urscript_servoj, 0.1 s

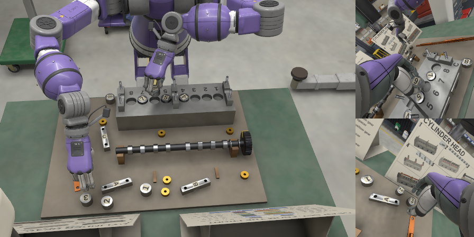R joints 127 38 -109 68 82 -51 35, 694 -245 105, -1 0 -100, 100 0 -1, 44, tips 15 17 124, 24 76 125, 7 76 125, -10 41 66. L joints 133 28 -94 132 67 -73 78, 390 -42 153, 1 0 -100, -85 53 -1, 27, tips 15 -26 124, 24 -68 125, 6 -68 125, -10 -42 56. Torso joints 429. Base. Camera 1260 -48 1001, -65 6 -76, 8 100 1
servoj([2.2206, 0.6674, -1.9033, 1.1793, 1.4382, -0.8855, 0.6180]) # right
rq_move(138) # right
set_thumb([0.015, 0.017, 0.124]) # right
set_index([0.024, 0.076, 0.125]) # right
set_middle([0.007, 0.076, 0.125]) # right
set_ring([-0.010, 0.041, 0.066]) # right
servoj([2.3205, 0.4911, -1.6398, 2.3008, 1.1708, -1.2671, 1.3615]) # left
rq_move(183) # left
set_thumb([0.015, -0.026, 0.124]) # left
set_index([0.024, -0.068, 0.125]) # left
set_middle([0.006, -0.068, 0.125]) # left
set_ring([-0.010, -0.042, 0.056]) # left
set_torso([0.429])
set_base([0.000, 0.000, 0.0000])

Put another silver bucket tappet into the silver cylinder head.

servoj([2.1514, 0.5971, -1.8881, 0.9628, 1.5280, -0.8282, 0.4533]) # right
set_index([0.023, 0.076, 0.125]) # right
set_ring([-0.010, 0.040, 0.066]) # right
servoj([2.2802, 0.4588, -1.6737, 2.3171, 1.0973, -1.2893, 1.4357]) # left
rq_move(222) # left
set_thumb([0.017, -0.047, 0.118]) # left
set_index([0.022, -0.058, 0.122]) # left
set_middle([0.006, -0.057, 0.121]) # left
set_ring([-0.010, -0.043, 0.056]) # left
